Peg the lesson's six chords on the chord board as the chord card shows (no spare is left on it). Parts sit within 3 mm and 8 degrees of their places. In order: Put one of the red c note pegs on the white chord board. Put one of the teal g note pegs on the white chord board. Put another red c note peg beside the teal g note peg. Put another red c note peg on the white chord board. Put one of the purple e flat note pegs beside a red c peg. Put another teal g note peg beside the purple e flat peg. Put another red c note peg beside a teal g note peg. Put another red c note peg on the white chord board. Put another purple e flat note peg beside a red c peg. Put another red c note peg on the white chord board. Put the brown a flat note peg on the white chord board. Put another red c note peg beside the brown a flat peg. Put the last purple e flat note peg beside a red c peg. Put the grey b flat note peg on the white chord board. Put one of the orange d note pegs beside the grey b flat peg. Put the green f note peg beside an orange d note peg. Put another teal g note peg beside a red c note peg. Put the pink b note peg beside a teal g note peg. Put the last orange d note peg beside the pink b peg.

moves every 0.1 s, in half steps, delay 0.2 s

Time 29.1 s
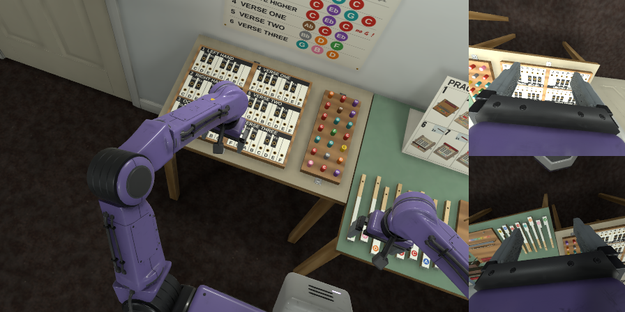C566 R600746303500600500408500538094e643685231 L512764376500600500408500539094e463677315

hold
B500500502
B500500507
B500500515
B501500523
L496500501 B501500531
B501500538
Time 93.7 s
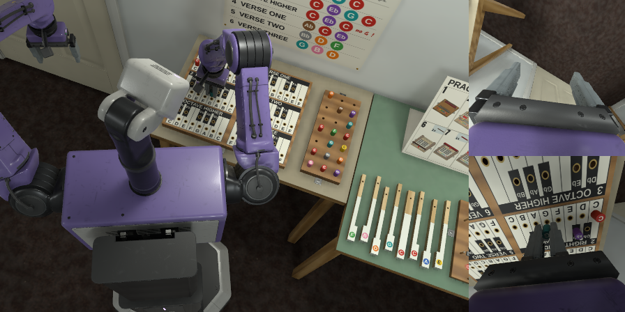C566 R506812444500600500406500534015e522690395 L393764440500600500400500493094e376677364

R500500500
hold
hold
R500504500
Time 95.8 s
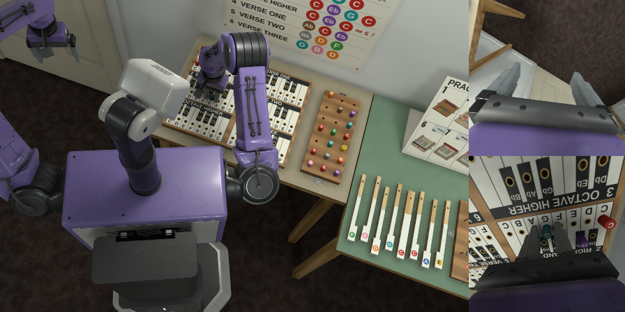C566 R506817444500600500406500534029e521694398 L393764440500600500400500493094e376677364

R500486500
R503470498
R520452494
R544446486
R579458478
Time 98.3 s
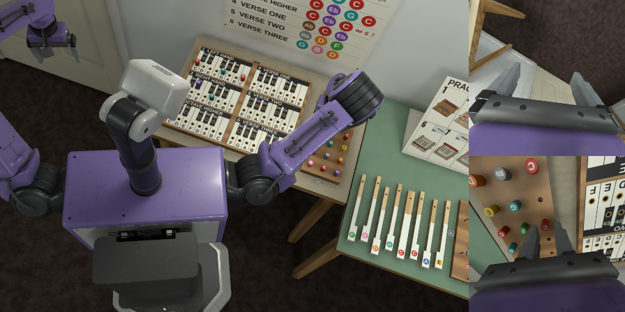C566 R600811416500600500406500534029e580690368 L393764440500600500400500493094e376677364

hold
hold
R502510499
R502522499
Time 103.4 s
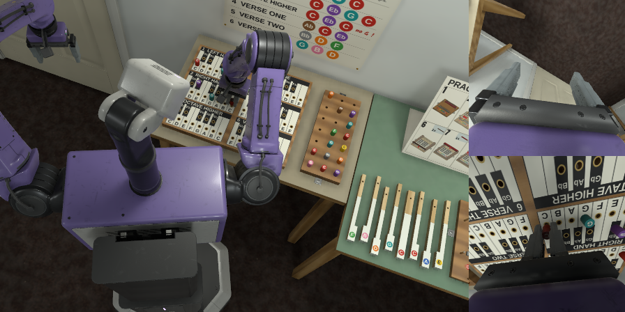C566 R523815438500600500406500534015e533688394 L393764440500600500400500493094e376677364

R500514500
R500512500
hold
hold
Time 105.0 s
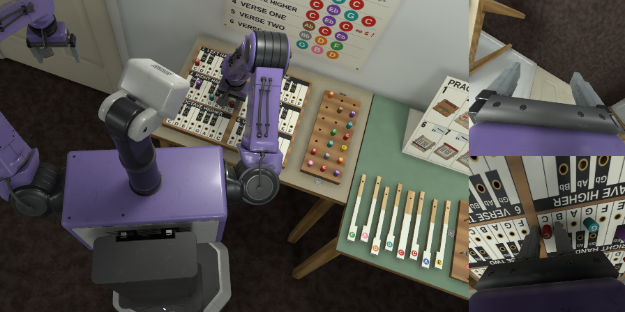C566 R523817437500600500406500534029e533689395 L393764440500600500400500493094e376677364

R562456463498500501500
R586474445497500502500
R603492434492500503500
R608498431492500503500
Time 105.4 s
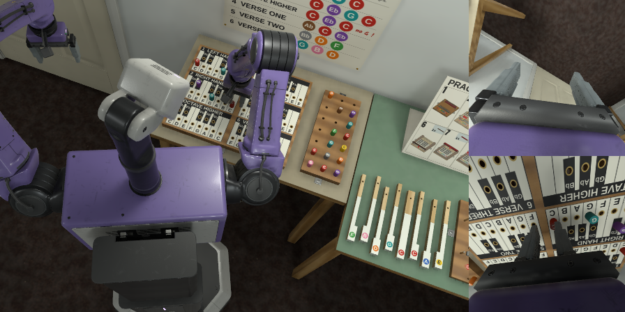C566 R530808434500600500406500534029e540682388 L393764440500600500400500493094e376677364

R610500430489500502500
R608500428490500504500
R608500428489500502500
R608500428489500502500e576502452
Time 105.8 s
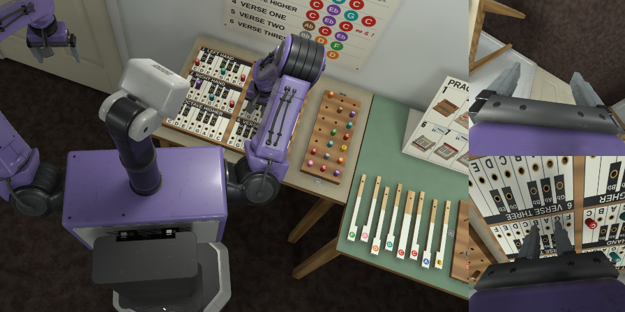C566 R548808422498600495406500534029e553680381 L393764440500600500400500493094e376677364

R610500430489500502500e570504450
R608500428489500502500e566508448
R608500428489500502500
R608500431489500502500
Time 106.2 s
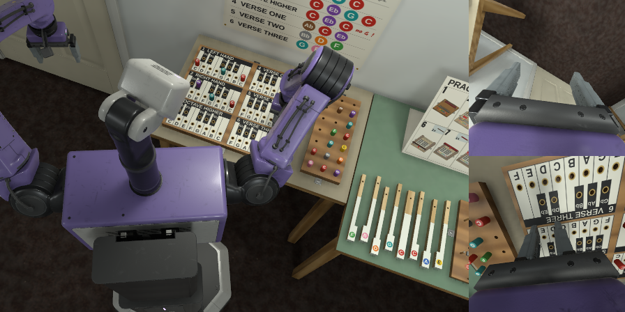C566 R567808410495599490406499534029e566680373 L393764440500600500400500493094e376677364

R599502436489500502500
R588506444491500501500
R564514459491500501500
R540520474
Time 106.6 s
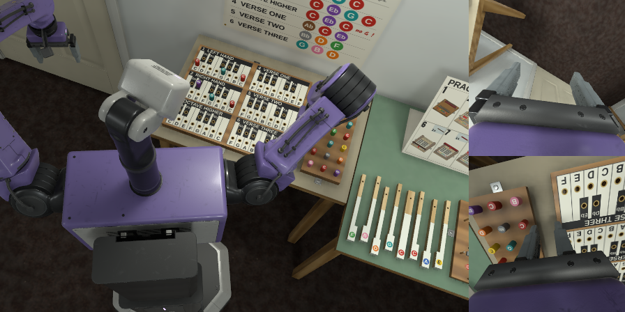C566 R586808397493598484406499534029e575683365 L393764440500600500400500493094e376677364

R520516490496500500500
hold
hold
hold
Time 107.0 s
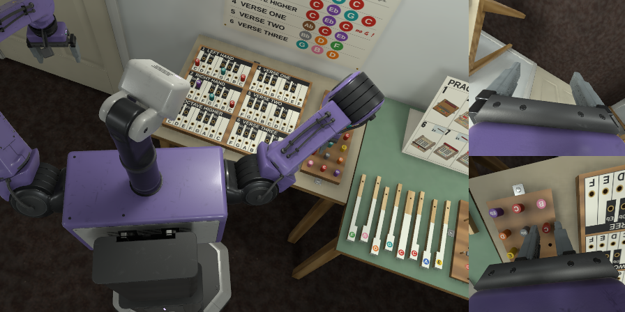C566 R591811393492598481406499534029e578685365 L393764440500600500400500493094e376677364

hold
hold
R500510500
R500520500
R500528500
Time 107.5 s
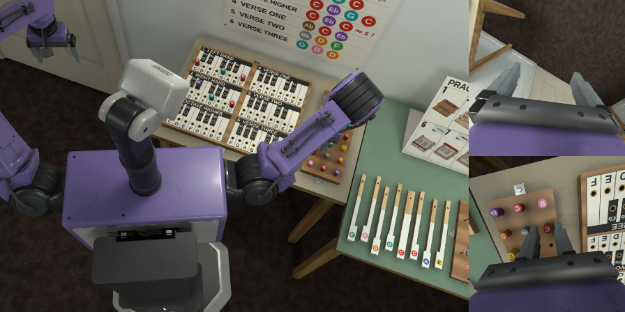C566 R591811394493598481406500534029e578685365 L393764440500600500400500493094e376677364

R500530500
R500524500
R500516500
R500508500
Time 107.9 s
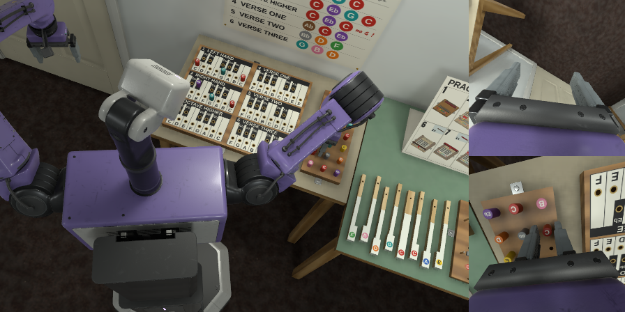C566 R591816393493598480406500534029e579689368 L393764440500600500400500493094e376677364

hold
hold
R500500500500500500479
hold
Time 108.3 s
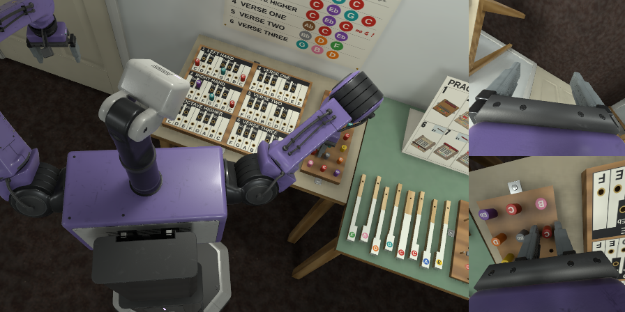C566 R591817394493598481406500534029e579689368 L393764440500600500400500493094e376677364

hold
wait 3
R500482500
R497464499
R483438504
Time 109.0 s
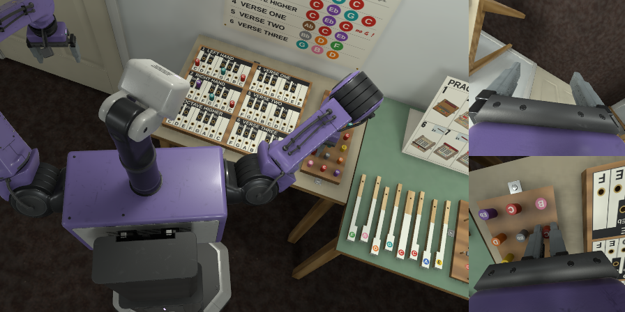C566 R591817394493598480406500534015e579689368 L393764440500600500400500493094e376677364

R462426508
R426438519e440446503
R394462527e432458524
R371486535e430474540
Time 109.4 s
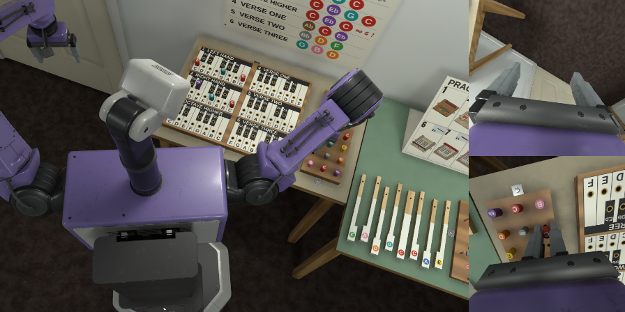C566 R588807394493598481406500534015e573681365 L393764440500600500400500493094e376677364

R362498536e436484541
R362500536e438490540
R361500534e438492540
R361500534e435496539
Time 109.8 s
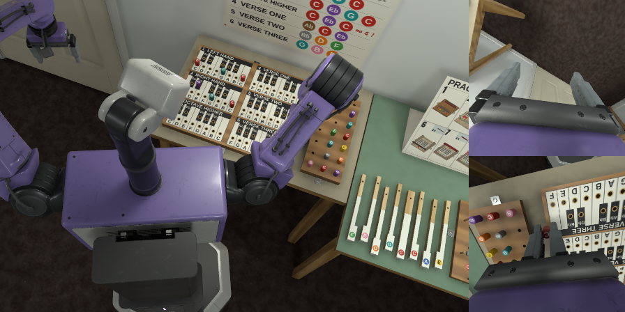C566 R564804401494598480406501534015e560677372 L393764440500600500400500493094e376677364

R360500537e434500538
R360500537e431502537
R360500537e430506535
R360500537e429508534
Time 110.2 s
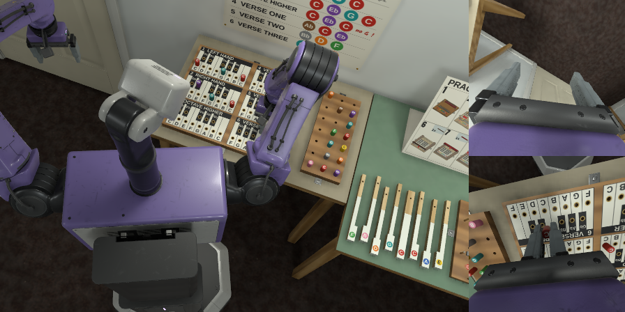C566 R543804406494598480406501534015e548676379 L393764440500600500400500493094e376677364

R360500537e428512532
R360500537e426516529
R360500537e425520527
R360500537e424524522
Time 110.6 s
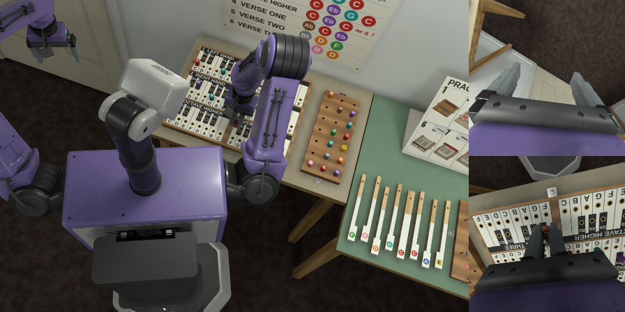C566 R516804413494598480406501534015e535678384 L393764440500600500400500493094e376677364

R360500537e424526522
R360500537e431532523
R363502538e434536523
R374516533e437546524
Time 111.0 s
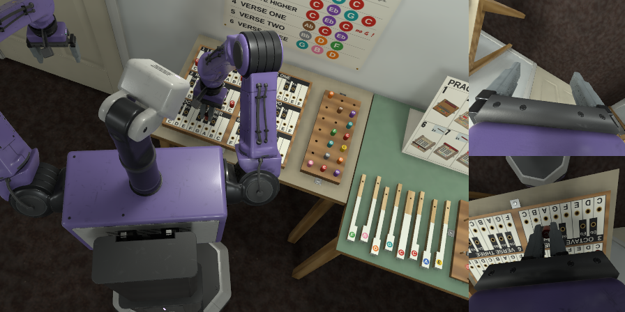C566 R496804418494598480406501534015e521682388 L393764440500600500400500493094e376677364

R392530528e440552524
R427542520e456550524
R463542512
R488530508
